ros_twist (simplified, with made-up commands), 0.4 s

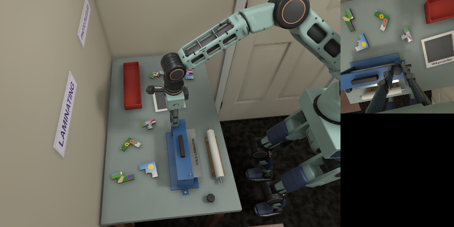R 633 -34 135, 0 0 -100, 11 -99 0, 27. Base. Camera 654 500 925, -1 -58 -82, -100 5 -2

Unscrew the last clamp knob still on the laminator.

twist: {linear: {x: 0.000, y: 0.000, z: -0.002}, angular: {x: 0.00, y: 0.00, z: -0.07}}
gripper: {position: 0.041}
cmd_vel: {linear: {x: 0.000, y: 0.000}, angular: {z: 0.000}}
